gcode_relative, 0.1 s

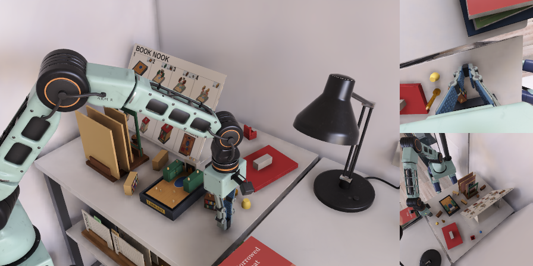R 506 -247 35, 1 0 -100, -98 -22 0, 14. Base. Camera 25 -810 817, 48 67 -57, 80 -60 -3

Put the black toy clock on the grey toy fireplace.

G91 G1 X0.6 Y10.9 Z9.5 A0.0 B0.0 C0.2 S0.0
